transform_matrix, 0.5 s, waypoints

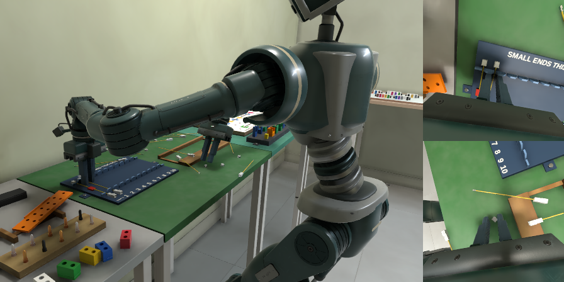R 362 73 30, -8 46 -89, 99 14 -2, 18. L 479 440 20, 0 0 -100, 26 -97 0, 12. Base. Camera -419 870 446, 66 -69 -30, -71 -70 4
right matrix: -0.118 0.990 -0.079 0.362 0.879 0.141 0.455 0.073 0.462 -0.015 -0.887 0.030; gripper: 0.018
left matrix: 0.966 0.257 -0.001 0.479 0.257 -0.966 0.002 0.440 0.000 -0.003 -1.000 0.020; gripper: 0.012
base: 0.000 0.000 0.000

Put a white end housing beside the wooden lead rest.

right matrix: -0.471 0.742 -0.477 0.368 0.524 0.671 0.525 0.073 0.710 -0.002 -0.705 0.032
left matrix: 0.966 0.257 -0.001 0.479 0.257 -0.966 0.003 0.440 0.000 -0.003 -1.000 0.019; gripper: 0.013
